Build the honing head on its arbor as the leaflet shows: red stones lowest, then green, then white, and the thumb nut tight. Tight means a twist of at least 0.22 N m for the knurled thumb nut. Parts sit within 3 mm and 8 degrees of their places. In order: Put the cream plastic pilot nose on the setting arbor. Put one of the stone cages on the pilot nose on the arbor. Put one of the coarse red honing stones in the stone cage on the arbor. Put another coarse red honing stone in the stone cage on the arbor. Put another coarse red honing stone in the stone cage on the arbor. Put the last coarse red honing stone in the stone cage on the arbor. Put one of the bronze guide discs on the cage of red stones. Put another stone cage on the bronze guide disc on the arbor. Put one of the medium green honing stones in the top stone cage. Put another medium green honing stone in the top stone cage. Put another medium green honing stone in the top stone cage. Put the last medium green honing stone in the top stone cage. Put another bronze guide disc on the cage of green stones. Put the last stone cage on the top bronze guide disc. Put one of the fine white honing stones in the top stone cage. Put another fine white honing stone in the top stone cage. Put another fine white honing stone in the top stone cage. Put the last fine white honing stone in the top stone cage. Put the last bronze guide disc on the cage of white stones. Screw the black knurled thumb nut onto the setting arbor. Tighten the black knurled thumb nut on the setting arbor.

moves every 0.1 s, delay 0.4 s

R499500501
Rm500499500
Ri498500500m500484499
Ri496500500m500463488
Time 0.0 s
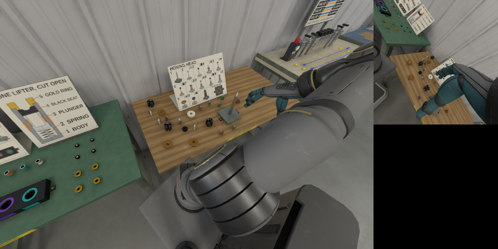C553 R558578320500600500429500570081t513490603i518589604m503590605e516550262

Ri496500500m501452468
Ri497500500m502463463
Rm502483472
hold
Rm500498494
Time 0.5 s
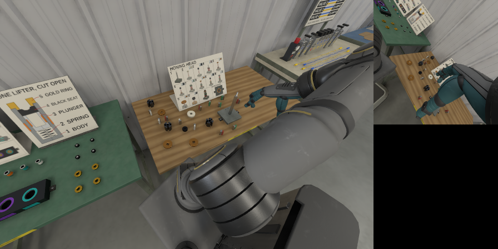C553 R558578320500600500429500570074t513490603i515589604m503564600e516550262

Rm500499495
R497504506499500499500t500504501i500496501
R493510513498500498500
R487522526496500496500t500504501i500496501
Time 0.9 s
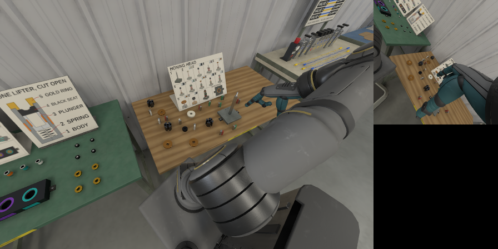C553 R558578320500600500429500570061t513490603i513589604m505537566e516550262

R481535539494500494500
R475546551492500493500
R471552557491500492500t500501500
R469555560490501493500
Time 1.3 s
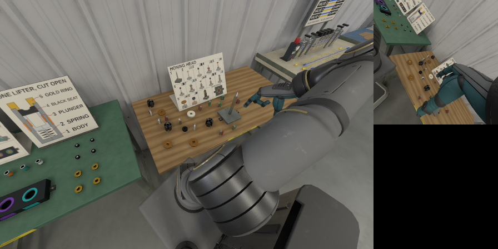C553 R557580322501600499428502570055t513493604i513585605m505536562e515550262

R469556561490501495500
R470556562490502497500
R470556562490502499500
R471556561491502502500
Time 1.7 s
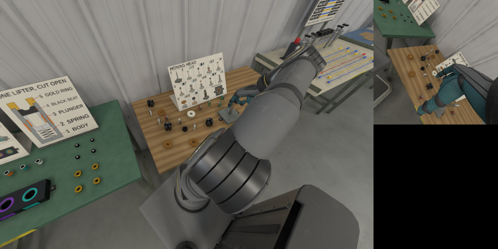C553 R549596338509599489429514569053t513494604i513584605m505536562e515548267

R471557561493502505500
R472557561496503508500
R472557560499503510500
R472557560500504513500
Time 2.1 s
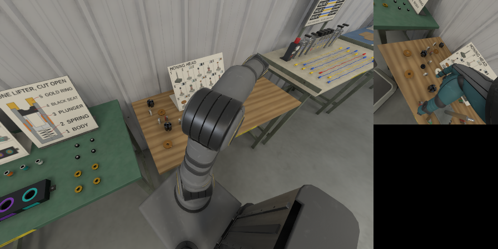C553 R539615359512596475431526568053t513495604i513584605m505536562e512547287

R472556559501504515500
R473557560500505517500
R473557560500505519500
R475556555499506520500
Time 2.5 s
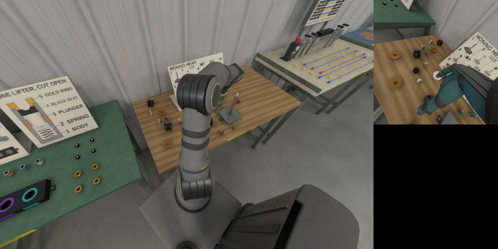C553 R529634379502595469431523568053t513495604i513584605m505536562e509555313

R476553546499505518500
R480544531500504514500
R485533517501503509500
R491519507
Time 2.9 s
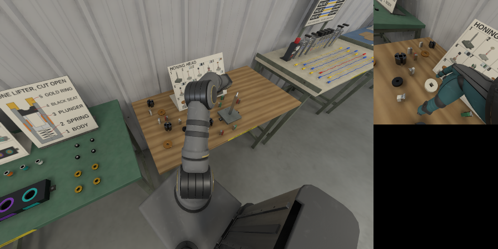C553 R519654399481593468431511571053t513495604i513584605m505536562e512573333

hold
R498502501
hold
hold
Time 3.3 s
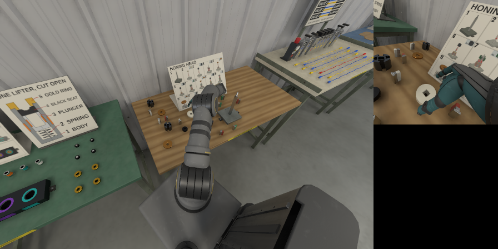C553 R512669409466588468433501574053t513495604i513584605m505536562e518594342

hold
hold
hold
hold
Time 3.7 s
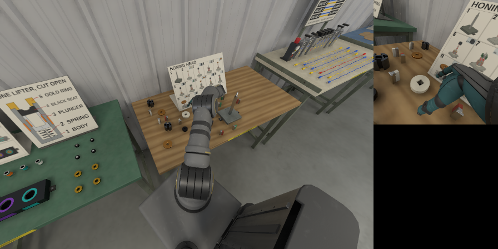C553 R511670410465588469433500575053t513495604i513584605m505536562e519595343

R490496499500501500500
R479493498
R465492496500502500500
R458495494500503500500
R463500493
R474504494500502500500
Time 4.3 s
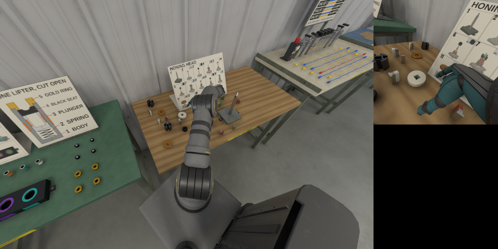C553 R510669410465588469434500575053t513495604i513584605m505536562e518595343

R487505496
hold
hold
hold
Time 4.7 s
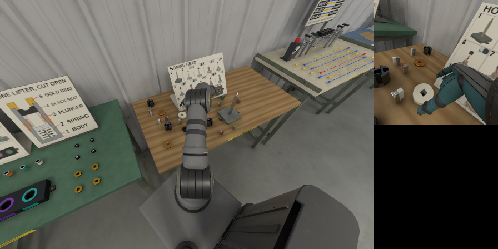C553 R497668408464588470436500577053t513495604i513584605m505536562e512587341

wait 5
R499507500t500506500i500494500
R498514499
R498522498
R498524498t500505500i500495500
R499520499t500505500i500495500
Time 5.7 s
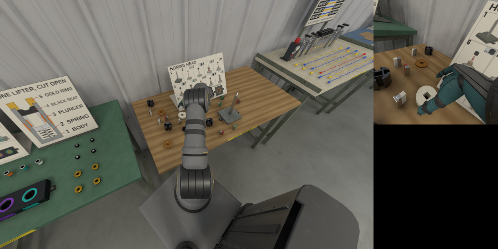C553 R495669407464588470437500577053t513495604i513584605m505536562e510586341

R499514500t500506500i500494500
R500507500t500505500i500495500
Rt500504500i500495500
Rt499499500i499499500
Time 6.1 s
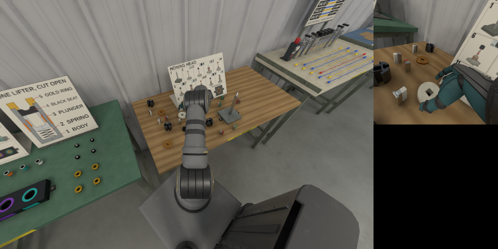C553 R494675407464588470437500577043t513501604i513577605m505536562e511590342

Rt500505500i500494500
Rt500512500i500488500m500500498
Rt501517499i501483498m500500497
hold
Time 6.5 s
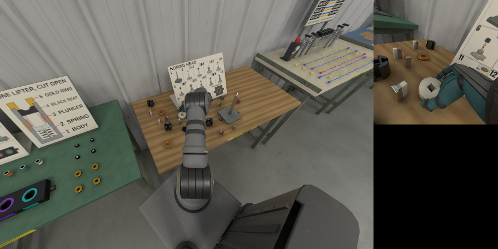C553 R494679407464588470437500577036t513506604i513572605m505536562e511592343

R499500500t501517498i501483497m500500497
Rm500500497
hold
Ri502484498m500500497
R500499500
R500493500
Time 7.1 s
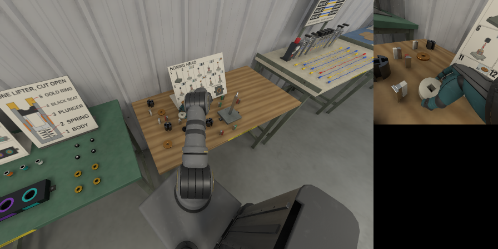C553 R494679407464588470437500577033t513507605i513569605m505536558e511592343

R500483500m500500498
R503466500
R506450500e495472489
R513435500
R519427500499503500500m500501499
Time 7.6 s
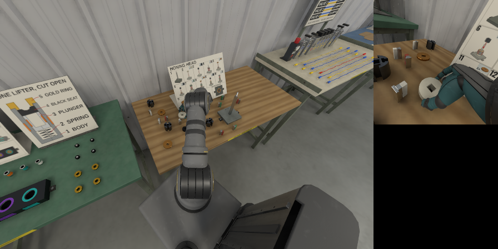C553 R494679407464588470437500577033t513507604i513569605m505536555e511592343

R533431500499510500500
R546440499499520500500
R563455499500531500500
R573465498500540500500
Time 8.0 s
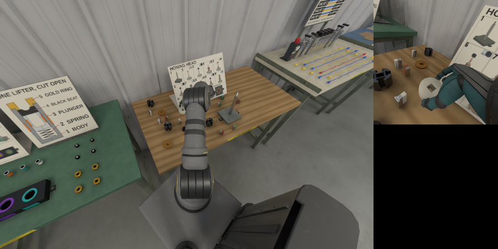C553 R496664407464588471437500577033t513507604i513569605m505536554e510583339

R581473498500545500500
R582475498500548500500
R583476498500549500500
R582476498500548500500
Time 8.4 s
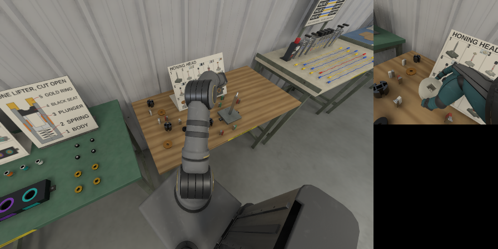C553 R510642407459588478454500589034t513507604i513569605m505537553e513571331

R582476498500546499500e500494492
R579476498500542499500e500500499
R568480499500533499500
R554487500500523499500
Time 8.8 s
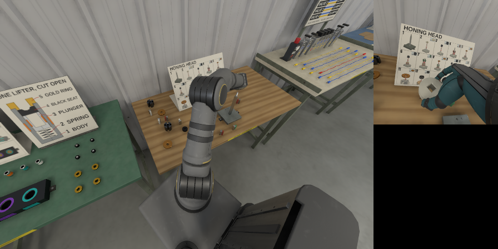C553 R539633407453588503508500600034t513507604i513569605m505537553e516563323

R534496501500513499500
R518503501
R506504501
hold
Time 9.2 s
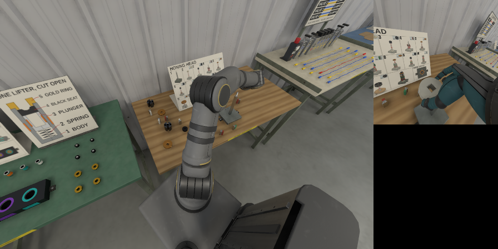C553 R566625407460588526555500583034t513507604i513569605m505537553e517562321

hold
hold
hold
hold
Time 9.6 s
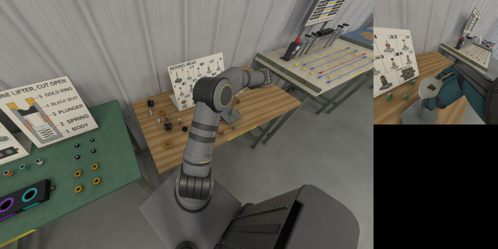C553 R576625407464588530565500576034t513507604i513569605m505537553e519564324

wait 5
R498499501
hold
hold
hold
R500503500
R500508500499500500500
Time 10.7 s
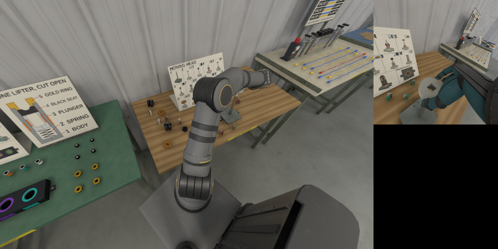C553 R576625407464588530565500576034t513507604i513569605m505537553e519564324

R500517500
R499523501
R499525500
R499524500
R499527500
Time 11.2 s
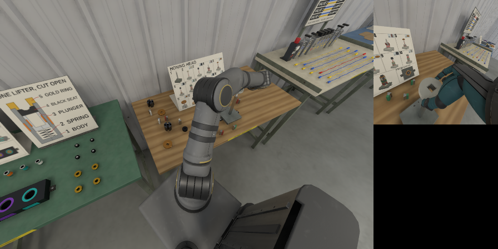C553 R576626407464588530565500576034t513507604i513569605m505537553e519564324

R499533500
R499544500
R499551500
R499557500
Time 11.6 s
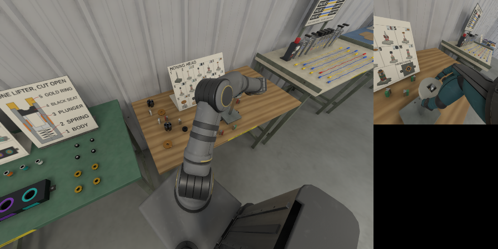C553 R576635407464589530565501576034t513507604i513569605m505537553e520566326

R499558500
R499557500e512529516
R499552500
R499539500
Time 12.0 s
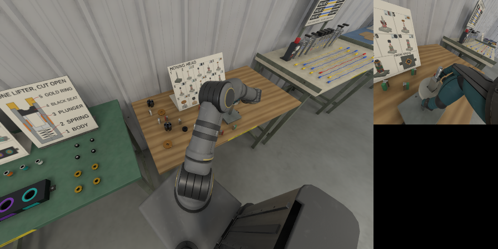C553 R576650407464589529564501576034t513507604i513570605m505537553e523571329

R499525500
R499512500
hold
hold
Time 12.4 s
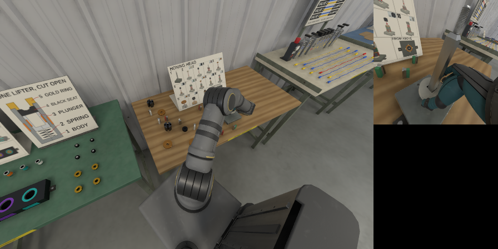C553 R576670407464589529564501576034t513507604i513570605m505537553e528580334

hold
Rt501509500i500492500
R499501500t499500500i500499500
Rt500499500i500501500
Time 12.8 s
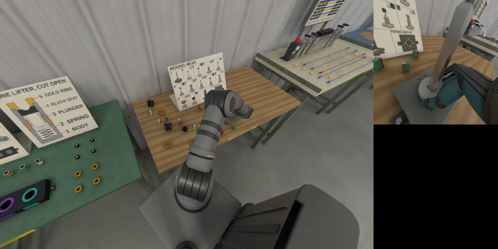C553 R576674407464589530565501576034t513507604i513570605m505537553e529584335

Rt500498500i500501500
R499500501t500498500i500501500
R500498500t500497500i500502500
R501494499t500493500i500508500m500499504
R504488495t500495500i500507500m500500505
R508479488500499500500m500500505
R511473478m500500505
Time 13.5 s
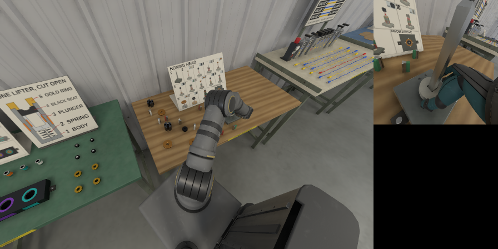C553 R576674407464589529565501576038t513505604i513572605m505537553e529584335

R504473464500496500500m500500505
R490479452500493500500i499500500
R469489447500490500500
R450496452499487500500
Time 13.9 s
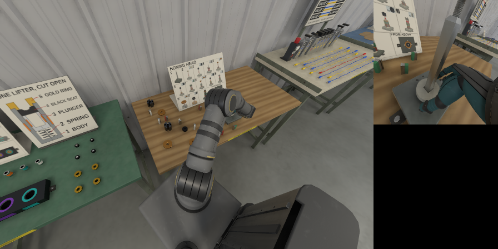C553 R577670405464589529564501577046t513499604i513579605m505537558e529582334

R434501470499486500500
R426503490499485500500
R427507508499487500500
R436511518499489500500
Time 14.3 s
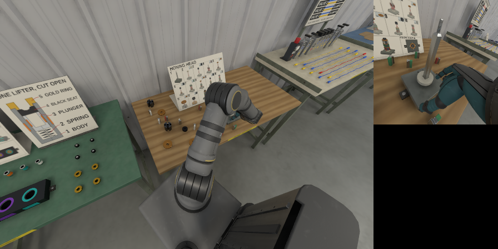C553 R573663389462589527558500581046t513499604i512579605m505537562e528571327

R454513518500493500500
R471513513500496500500
R486508507
R494504503
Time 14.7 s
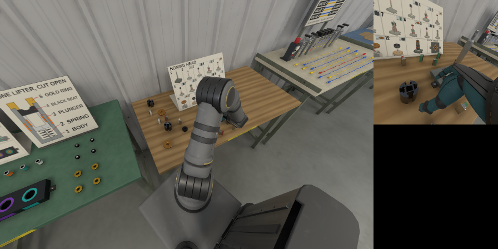C553 R549665386459589520544500590046t513499604i512579605m505537562e521563322

hold
hold
hold
hold
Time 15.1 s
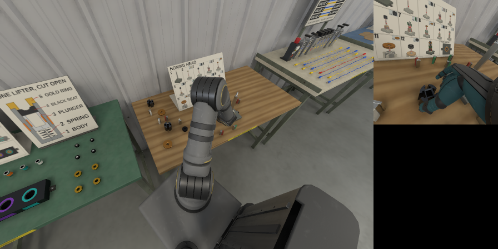C553 R539669390458589518540500592046t513499604i512579605m505537562e517565325

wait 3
R500509500t500505500i500494500
R500518500
R500522500t500505500
R500518501t500504500i500494500
R500510500t500504500i500494500
Rt500504500i500494500
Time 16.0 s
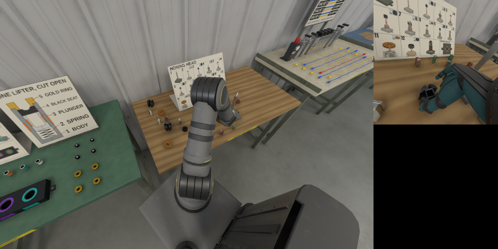C553 R539670390458589518540500592043t513501604i512577605m505537562e517565326

Rt500504500i500495500
Rt500504500i500495500
Rt500504500i500499500
Rt500503500i500497500
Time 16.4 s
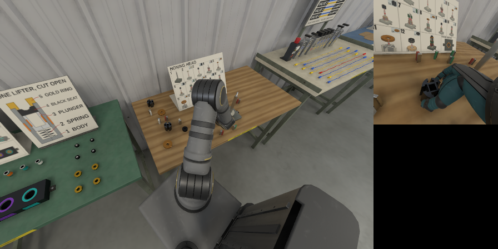C553 R539676390458589518540500592034t513506604i512569605m505537562e518570329

Rt501511499i502488498m500500498
Rt501519497i502480496m500500497
Rt502522496i503478495
Rt502523496i503477495m500500497
hold
Rm500500497
R500493501
R500483501
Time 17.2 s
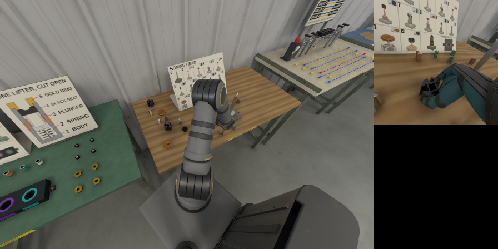C553 R539676390458589518540500592028t513511604i513565605m505537559e518570330

R501464501m500500498
R502448501
R503430502
R506421504t503524495m500500498
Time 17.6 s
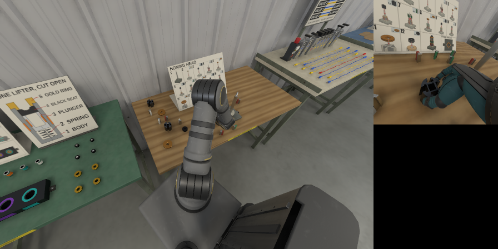C553 R539675390458589518540500592028t512510604i514565605m505537556e518570329

R512418506500499500500
R520423510
R534436518500497500500
R549450525500496500500
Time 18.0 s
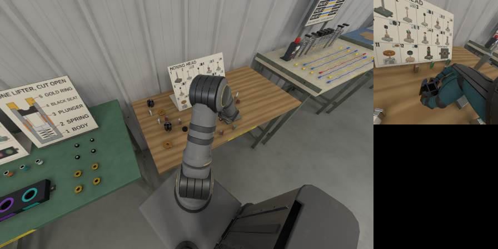C553 R540657390458589518540500592028t512510604i514565605m505537555e516561320

R563462532500494500500
R567469534500494500500t504523496i501477494m500501499
R560477531500494500500
R547484524500496500500
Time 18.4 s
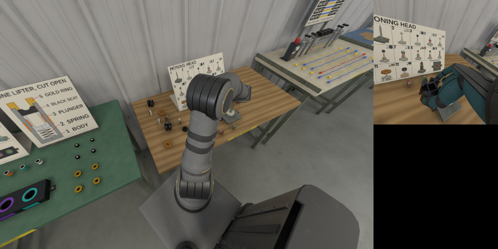C553 R548632395458589518538500593028t513511604i514565605m505537553e514553309

R529493515
R515500508
hold
hold
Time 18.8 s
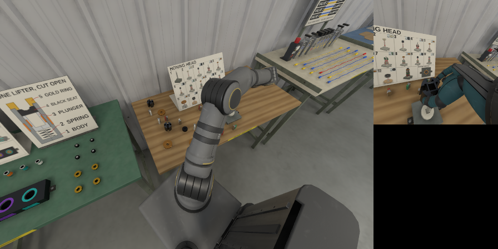C553 R570622405457589513531501595028t514511605i513565605m505538552e524564322

R499499501
Rt501523495
hold
hold
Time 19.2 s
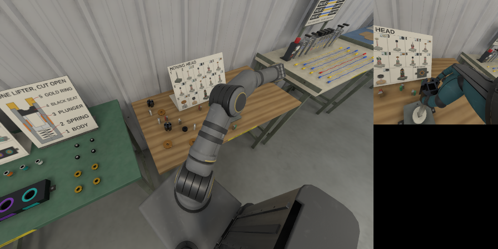C553 R576622408456589513530501595028t515511605i512565605m505538552e531571326

hold
hold
Rt500523496
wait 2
R500502499501498499500
R500507499502497499500
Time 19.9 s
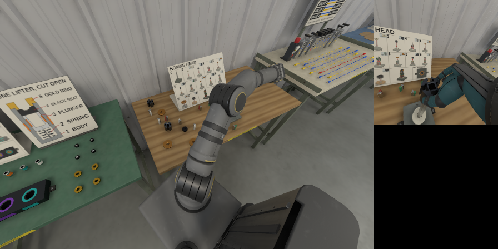C553 R576622408457589513530501595028t514511604i512565605m505538552e531571326

R500515499502497499500
R499521499
R499522499
R499521499500499500500
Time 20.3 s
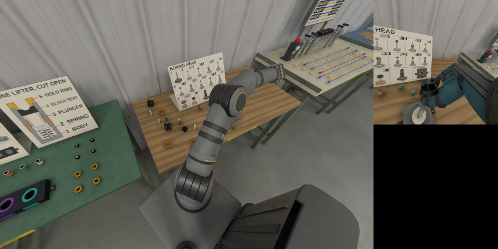C553 R576622408457589513529500596028t513510605i512565605m505538552e531571326

R500521500
R500525500
R499535500
R499544500
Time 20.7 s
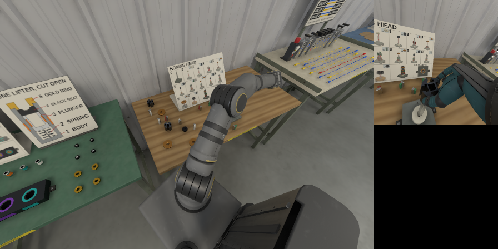C553 R576629408457589514527498596028t513510605i512565605m505538552e532573326

R499551500
R500552500e507522511
R500550499
R500546499
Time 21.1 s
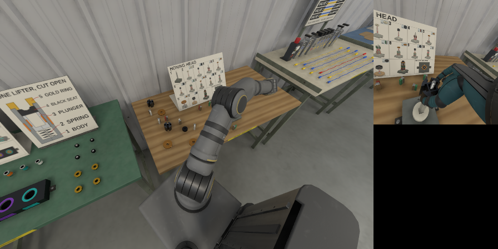C553 R576639408457589513526498596028t513511605i512565605m505538552e534575328

R499534499
R500521500
R499509500
hold
